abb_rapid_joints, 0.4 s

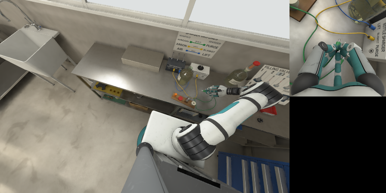R joints 39 74 64 -138 -73 147, 606 -233 66, 14 70 -70, 89 -40 -22, 13, tips 0 -14 146, 14 -5 147, 8 11 147, -8 12 146, -14 -5 147. Torso joints 806. Base. Camera -1 204 909, 38 13 -92, 33 -94 0
MoveAbsJ [38.7,73.6,63.8,-138.4,-72.6,146.8], vmax, fine, tool0;
g_MoveTo 12.9;
Set_thumb [0.0,-14.4,146.0];
Set_index [13.7,-4.6,146.7];
Set_middle [8.4,11.5,146.9];
Set_ring [-8.1,12.3,146.3];
Set_little [-14.2,-5.1,147.0];
Set_torso [805.9];
Set_base [0.0,0.0,0.0];

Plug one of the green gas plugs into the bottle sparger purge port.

MoveAbsJ [39.5,68.4,71.6,-133.2,-68.5,148.0], vmax, fine, tool0;
g_MoveTo 12.4;
Set_thumb [0.0,-14.5,146.1];
Set_index [13.9,-4.4,146.8];
Set_middle [8.9,11.7,146.9];
Set_ring [-10.1,8.3,146.3];
Set_little [-11.1,-1.3,145.1];
Set_base [0.2,0.0,0.0];
